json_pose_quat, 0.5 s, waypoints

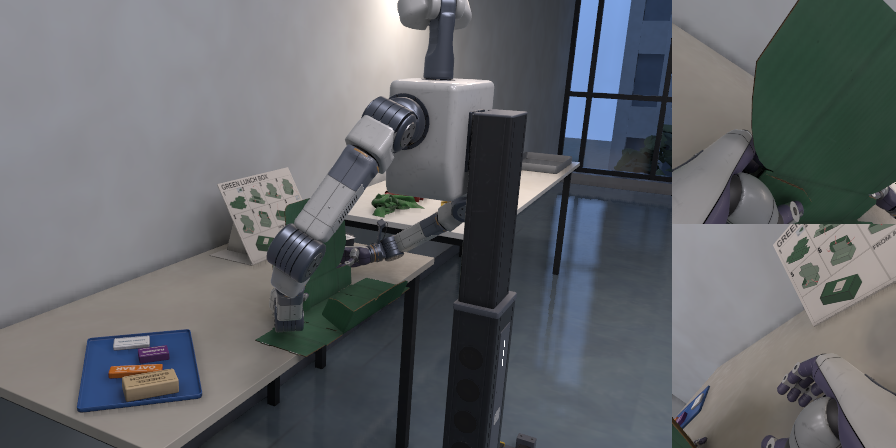R 446 -222 834, 2 98 -20, 100 -2 0, 47, tips 15 16 125, 21 78 126, 4 78 125, -13 79 122, -27 80 109. L 399 61 834, -2 -98 -20, -100 2 0, 5, tips 16 -26 123, 21 -46 124, 3 -45 125, -12 -44 120, -28 -89 109. Base. Camera -540 1512 1509, 48 -84 -26, -87 -50 3
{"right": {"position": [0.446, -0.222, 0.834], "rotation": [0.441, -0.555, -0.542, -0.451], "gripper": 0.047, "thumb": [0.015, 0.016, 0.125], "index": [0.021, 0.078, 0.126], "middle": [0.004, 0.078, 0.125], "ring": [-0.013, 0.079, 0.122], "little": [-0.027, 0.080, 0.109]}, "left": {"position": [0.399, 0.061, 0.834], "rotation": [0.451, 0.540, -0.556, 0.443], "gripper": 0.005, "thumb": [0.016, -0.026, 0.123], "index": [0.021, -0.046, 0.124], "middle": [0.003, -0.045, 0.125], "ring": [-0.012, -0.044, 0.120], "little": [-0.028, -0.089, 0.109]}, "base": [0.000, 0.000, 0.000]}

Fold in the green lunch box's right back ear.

{"right": {"position": [0.391, -0.162, 0.834], "rotation": [0.438, -0.557, -0.543, -0.450], "middle": [0.004, 0.078, 0.126], "ring": [-0.013, 0.078, 0.122]}, "left": {"position": [0.396, 0.061, 0.830], "rotation": [0.450, 0.541, -0.558, 0.439], "gripper": 0.000, "thumb": [0.010, -0.060, 0.108], "index": [0.018, -0.029, 0.115], "middle": [0.006, -0.036, 0.120], "ring": [-0.011, -0.039, 0.117]}}
